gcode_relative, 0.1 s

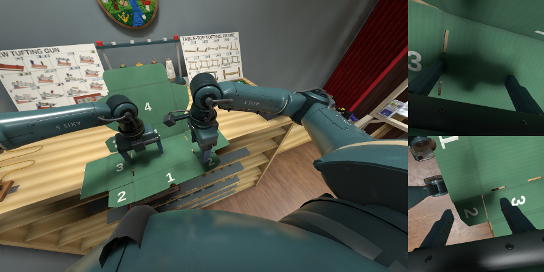R 372 -130 80, 8 6 -99, 100 0 8, 76. L 470 48 15, 1 0 -100, 5 -100 0, 101. Base. Camera 103 -32 428, 65 -28 -71, -39 -92 0

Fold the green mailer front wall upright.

T1 G91 G1 X-0.9 Y1.9 Z-0.5 A0.0 B0.0 C0.0 S90.1
T2 G91 G1 X0.0 Y0.0 Z0.0 A0.0 B0.0 C0.0 S100.0
